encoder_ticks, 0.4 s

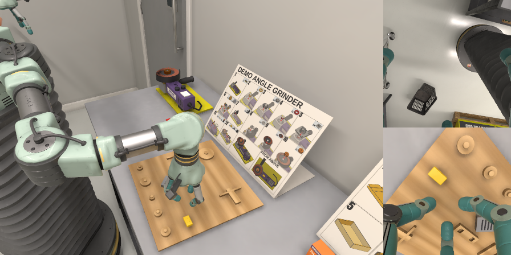R joints 102 136 -97 88 -134 110 40, -29 -717 84, 0 0 -100, 55 83 1, 35, tips 0 -25 147, 22 13 147, -22 13 147. L joints 114 48 -83 115 -113 133 -68, 392 226 337, 0 0 -100, 0 -100 0, 142, tips 0 82 147, 71 -41 147, -71 -41 147. Torso joints 403. Base. Camera -439 -868 663, 75 25 -61, 31 -95 0
3209,3596,939,3047,522,3304,2505,35,0,-25,147,22,13,147,-22,13,147,3345,2599,1108,3360,762,3562,1279,142,0,82,147,71,-41,147,-71,-41,147,403,0,0,2048

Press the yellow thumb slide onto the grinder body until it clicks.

3255,3615,909,2961,500,3270,2578,34,0,-25,147,22,13,147,-22,13,147,3346,2599,1107,3358,762,3562,1278,142,0,82,147,71,-41,147,-71,-41,147,403,0,0,2048
